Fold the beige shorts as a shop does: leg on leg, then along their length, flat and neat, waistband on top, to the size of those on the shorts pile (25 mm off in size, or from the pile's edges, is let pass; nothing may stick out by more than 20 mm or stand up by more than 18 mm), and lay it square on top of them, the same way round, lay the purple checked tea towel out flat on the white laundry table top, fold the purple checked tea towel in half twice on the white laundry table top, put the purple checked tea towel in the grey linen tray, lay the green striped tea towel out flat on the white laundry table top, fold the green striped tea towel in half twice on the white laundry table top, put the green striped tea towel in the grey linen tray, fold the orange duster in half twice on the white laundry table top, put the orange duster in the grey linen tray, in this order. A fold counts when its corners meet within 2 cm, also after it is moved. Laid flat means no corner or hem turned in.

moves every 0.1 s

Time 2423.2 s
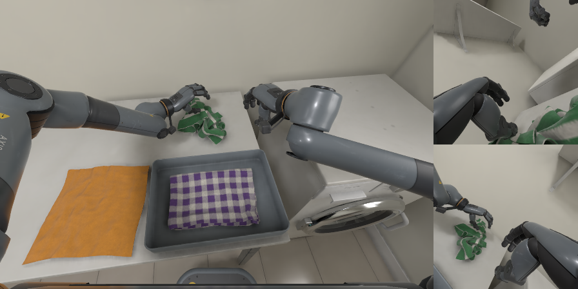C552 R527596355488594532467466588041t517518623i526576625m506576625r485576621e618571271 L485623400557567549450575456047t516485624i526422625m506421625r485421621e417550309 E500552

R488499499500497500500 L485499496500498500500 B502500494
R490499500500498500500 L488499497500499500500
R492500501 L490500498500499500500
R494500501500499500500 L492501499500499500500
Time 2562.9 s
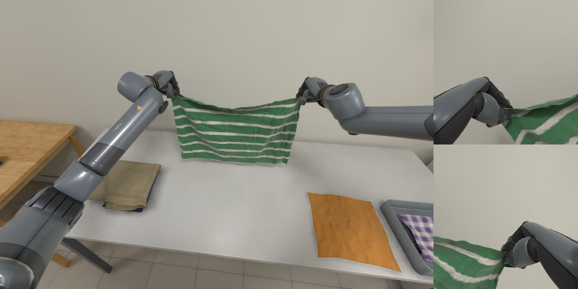C543 R576589406492584554514447584000t511544623i524549624m506555627r487547621e607531280 L462588420523584550489553416000t514459624i524448625m506449625r487452621e415593298 E507543

hold
hold
hold
hold
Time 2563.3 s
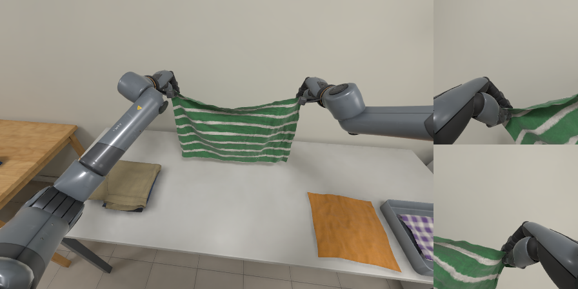C543 R576589406492584554514447584000t511544623i524549624m506555627r487547621e607531280 L462588420523584550489553416000t514459624i524448625m506449625r487452621e415593298 E507543

hold
hold
hold
hold
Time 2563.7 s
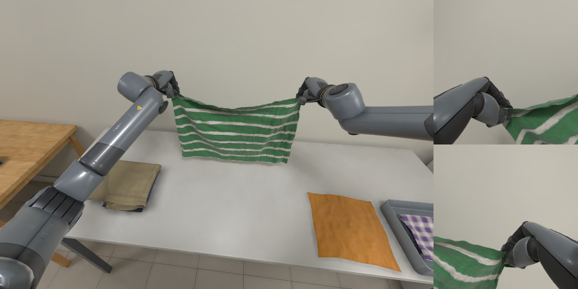C543 R576589406492584554514447584000t511544623i524549624m506555627r487547621e607531280 L462588420523584550489553416000t514459624i524448625m506449625r487452621e415593298 E507543

hold
hold
hold
hold
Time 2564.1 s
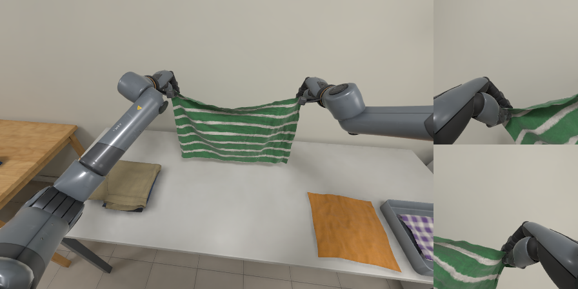C543 R576589406492584554514447584000t511544623i524549624m506555627r487547621e607531280 L462588420523584550489553416000t514459624i524448625m506449625r487452621e415593298 E507543

hold
hold
hold
hold
